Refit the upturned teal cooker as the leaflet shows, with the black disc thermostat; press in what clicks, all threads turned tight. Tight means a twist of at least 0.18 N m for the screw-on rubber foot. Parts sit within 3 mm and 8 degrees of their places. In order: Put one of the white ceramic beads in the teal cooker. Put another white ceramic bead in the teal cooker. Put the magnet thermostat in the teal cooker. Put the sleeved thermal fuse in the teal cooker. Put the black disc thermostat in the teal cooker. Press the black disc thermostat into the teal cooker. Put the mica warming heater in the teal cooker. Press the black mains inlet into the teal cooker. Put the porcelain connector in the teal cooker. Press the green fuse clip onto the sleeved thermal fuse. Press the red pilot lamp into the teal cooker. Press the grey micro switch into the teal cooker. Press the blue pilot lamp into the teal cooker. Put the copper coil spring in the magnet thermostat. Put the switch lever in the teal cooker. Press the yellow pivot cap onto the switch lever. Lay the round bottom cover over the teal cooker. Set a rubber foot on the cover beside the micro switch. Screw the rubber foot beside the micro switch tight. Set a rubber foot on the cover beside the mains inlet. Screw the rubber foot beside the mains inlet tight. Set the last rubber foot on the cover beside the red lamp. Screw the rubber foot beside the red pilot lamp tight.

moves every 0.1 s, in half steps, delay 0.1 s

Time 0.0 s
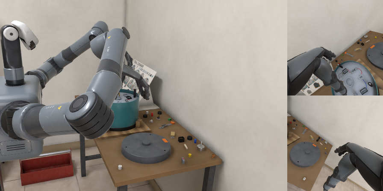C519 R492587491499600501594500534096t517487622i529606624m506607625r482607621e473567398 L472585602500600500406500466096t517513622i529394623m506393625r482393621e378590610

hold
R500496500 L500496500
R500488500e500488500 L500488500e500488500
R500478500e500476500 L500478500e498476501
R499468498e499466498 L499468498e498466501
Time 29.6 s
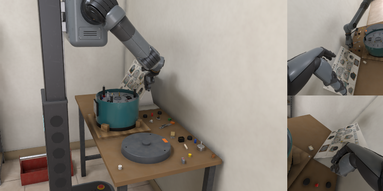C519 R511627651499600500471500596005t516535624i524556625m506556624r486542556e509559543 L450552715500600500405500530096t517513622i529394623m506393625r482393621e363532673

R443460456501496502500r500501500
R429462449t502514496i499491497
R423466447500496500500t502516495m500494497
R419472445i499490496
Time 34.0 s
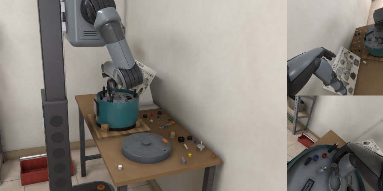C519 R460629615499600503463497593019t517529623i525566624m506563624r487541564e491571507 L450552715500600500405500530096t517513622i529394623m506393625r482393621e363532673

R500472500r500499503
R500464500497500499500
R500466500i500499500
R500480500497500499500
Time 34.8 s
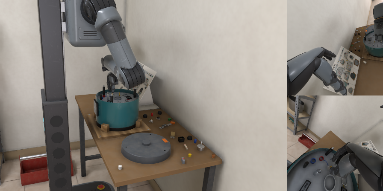C519 R460621615499600501463499593018t517529623i525564624m506564624r487540567e493570507 L450552715500600500405500530096t517513622i529394623m506393625r482393621e363532673

R518458498500514500500
R530452495500524500500
R543456493500532500500t500499500
R548470490500534500500
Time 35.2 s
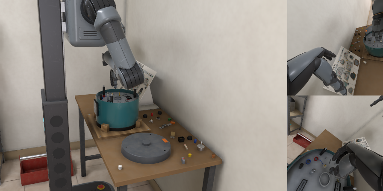C519 R466612614499600502479498598023t517528623i525567624m506567624r487540567e491570504 L450552715500600500405500530096t517513622i529394623m506393625r482393621e363532673

R550486489500536500500
R548498490500536500500
R546504487500536500500
R545508485500538500500
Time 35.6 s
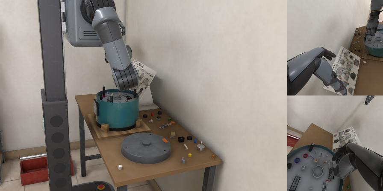C519 R476610612499600501504499600023t517527623i525567624m506567624r487540567e487571500 L450552715500600500405500530096t517513622i529394623m506393625r482393621e363532673

R543510482500536500500
R541510478499536498500
R539510475499538498500
R535512473502536499500
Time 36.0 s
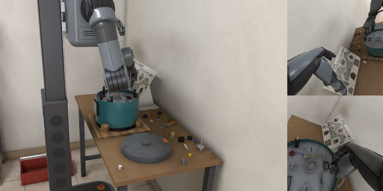C519 R486613606499600501535500594023t517527623i525567624m506567624r487540567e477572495 L450552715500600500405500530096t517513622i529394623m506393625r482393621e363532673

R531514468502536499500
R529516464500536500500
R528516458499538498500
R523516454499536498500
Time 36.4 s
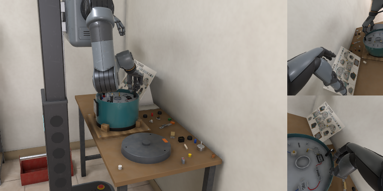C519 R493616598500600501560499580023t517527623i525567624m506567624r487540567e466572490 L450552715500600500405500530096t517513622i529394623m506393625r482393621e363532673

R521518451500536500500
R516520447500536500500
R512520442500538500500
R509522437500538500500e451480472
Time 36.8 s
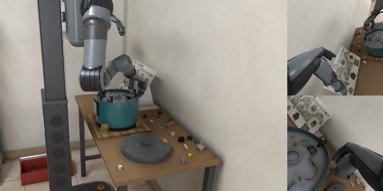C519 R497620586500600501580500560023t517527623i525567624m506567624r487540567e455569484 L450552715500600500405500530096t517513622i529394623m506393625r482393621e363532673

R506522432499536498500
R503524427499536498500
R499524425500536500500
R496526420500538500500
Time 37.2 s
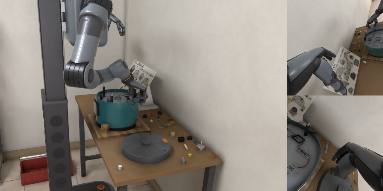C519 R497625570501600501593499536023t517527623i525567624m506567624r487540567e443563478 L450552715500600500405500530096t517513622i529394623m506393625r482393621e363532673

R494528413500538500500
R489530409500536500500e455458474
R486532404498536501500e458456475
R485532403500538500500e458456482
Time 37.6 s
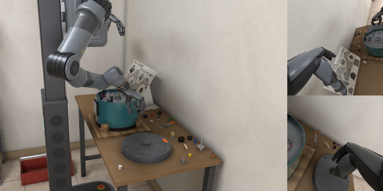C519 R495632549500600500600500508023t517527623i525567624m506567624r487540567e432553472 L450552715500600500405500530096t517513622i529394623m506393625r482393621e363532673

R483532404499536498500e460458486
R480536403500536500500
R480536403500534500500
R479536404498532501500
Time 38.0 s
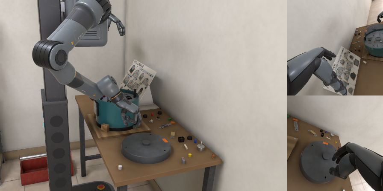C519 R491638531501600501599499484023t517527623i525567624m506567624r487540567e426546470 L450552715500600500405500530096t517513622i529394623m506393625r482393621e363532673

R477538405498532501500e477476498
R478542407500532500500e481482500
R479544409499530498500e483490504
R481546415499528498500
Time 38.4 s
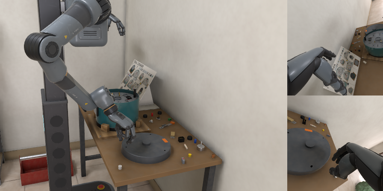C519 R485648507501600500591499458023t517527623i525567624m506567624r487540567e419540470 L450552715500600500405500530096t517513622i529394623m506393625r482393621e363532673

R483546425500524500500
R486542445500518500500
R492534465498512501500
R498518482498506501500
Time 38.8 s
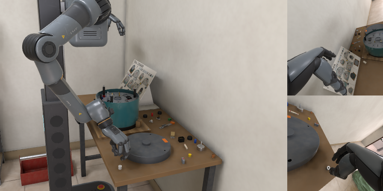C519 R482656495501600500584499446023t517527623i525567624m506567624r487540567e418541471 L450552715500600500405500530096t517513622i529394623m506393625r482393621e363532673

R500506496
hold
hold
R502512503
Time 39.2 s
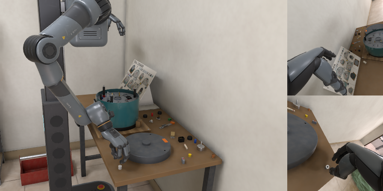C519 R481658493501600499583499445023t517527623i525567624m506567624r487540567e418542472 L450552715500600500405500530096t517513622i529394623m506393625r482393621e363532673

R506526506
R507534507
R506534506e517526508
R503530505
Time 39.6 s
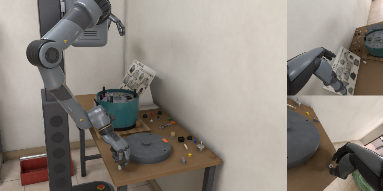C519 R483665494501600499583499445023t517527623i525567624m506567624r487540567e420548475 L450552715500600500405500530096t517513622i529394623m506393625r482393621e363533673

R501524502
R500516500
R500508500
R500504500
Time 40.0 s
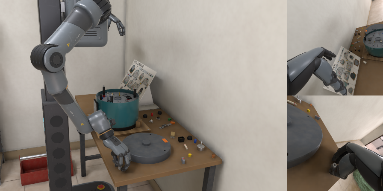C519 R483669495501600499583499445023t517527623i525567624m506567624r487540567e422551476 L450552715500600500405500530096t517513622i529394623m506393625r482393621e363533673

hold
Rt500502500i500498500m500498500
Rt500504500i500496500m500495500
Ri500496500
Rt500504500i500495500m500495500
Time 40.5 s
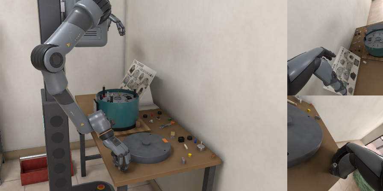C519 R482669495501600499583499445017t517529623i525563625m506563624r487540567e422551476 L450552715500600500405500530096t517513622i529394623m506393625r482393621e363533673

Rt500504500i500495500m500495500
Rt500504500i500495500m500495500
Rt500505500i500495500m500495500
Rt500506500i500495500m500495500
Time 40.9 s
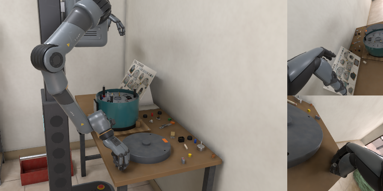C519 R482668495501600500583499445010t517531624i524557625m506557625r487540567e422550476 L450552715500600500405500530096t517513622i529394623m506393625r482393621e363533673

Rt500501500i500495500m500500499
Rt500505499i500499500m500498499
Rt501511497i500497499m500495498r500500498
Rt502517494i500495497m500492497r500500497
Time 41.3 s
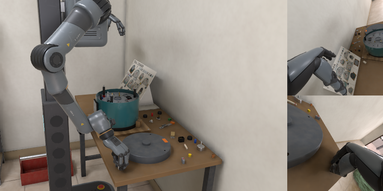C519 R482668495501600500583499445007t517532624i524555625m506556625r487540566e422550476 L450552715500600500405500530096t517513622i529394623m506393625r482393621e363533673

Rt502518494i499493497m500492496r500500497
Ri499493497m500491496r500500497
Rt501516495m500490496r500500497
Rr500500497
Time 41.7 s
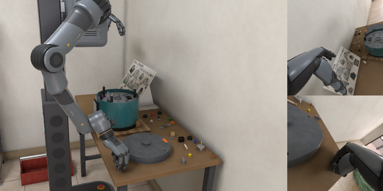C519 R483669495501600499583499445005t517534624i524555624m506556625r487540562e422551476 L450552715500600500405500530096t517513622i529394623m506393625r482393621e363533673

Rr500500497
R502498499
R500482500r500501497
R499460503500498500500
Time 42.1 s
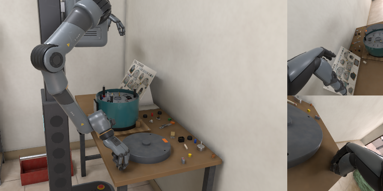C519 R483668495501600499583499445005t517534624i524555624m506556625r487540559e422550476 L450552715500600500405500530096t517513622i529394623m506393625r482393621e363533673

R501438513
R504426528500496500500m500490495r500501499e485460481
R506430553500492500500e491472487
R510438574500490500500
